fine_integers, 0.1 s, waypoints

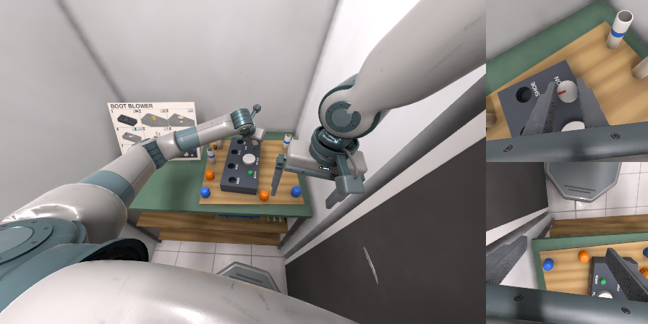R 354 -74 327, 0 0 -100, 0 100 0, 128. L 721 112 145, 56 -12 -82, -21 -98 1, 32. Camera 129 21 707, 61 16 -78, 26 -97 0
35352,-7414,32748,3,-31390,15,12800,72053,11166,14537,29183,-3021,9158,3187

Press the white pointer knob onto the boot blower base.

35332,-7423,32747,4,-31397,0,12800,72767,11893,11269,29545,-1869,9326,2071
